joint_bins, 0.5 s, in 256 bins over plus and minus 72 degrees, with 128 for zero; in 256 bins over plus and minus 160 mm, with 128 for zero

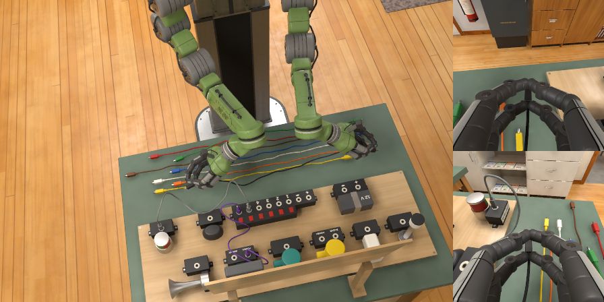R joints -22 -16 70 42 79 130 -45, 504 -244 99, 14 -80 -59, -99 -16 0, 0, tips 18 -3 145, 18 6 146, -18 8 146, -18 -8 147. L joints -10 -18 65 52 85 119 -47, 510 325 98, 12 80 -59, 99 -15 0, 0, tips 18 4 146, 18 -6 146, -18 -8 146, -18 7 146. Torso joints 695. Base. Camera 1219 -164 1496, -49 3 -87, 19 98 -8

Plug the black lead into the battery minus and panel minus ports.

126 148 140 111 114 158 116 0 128 128 128 128 128 128 128 128 128 128 128 128 135 141 140 122 125 147 115 1 128 125 125 128 131 124 128 131 123 128 124 123 128 128 128 128
